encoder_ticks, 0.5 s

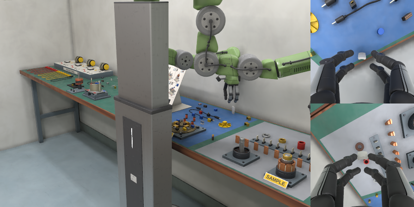R joints 47 -4 76 33 130 134 -73, 398 -539 172, 0 0 -100, -92 40 0, 23, tips 19 -18 147, 18 21 147, -18 11 144, -18 -12 144. L joints -19 5 55 37 40 -119 -63, 544 37 88, 1 0 -100, 54 84 1, 40, tips 19 28 147, 18 -28 146, -18 -28 146, -18 28 146. Torso joints 753. Base. Camera -918 -1089 641, 60 74 -30, 78 -63 -2
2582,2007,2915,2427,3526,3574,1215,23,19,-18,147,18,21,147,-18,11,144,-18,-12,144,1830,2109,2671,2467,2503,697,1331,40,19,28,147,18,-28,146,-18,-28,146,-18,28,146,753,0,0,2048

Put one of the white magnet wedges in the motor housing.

2582,2007,2916,2427,3526,3574,1215,8,19,-11,144,18,11,145,-18,11,144,-18,-12,144,1829,2130,2591,2460,2453,791,1287,40,19,28,147,18,-28,146,-18,-28,146,-18,28,147,754,0,0,2048
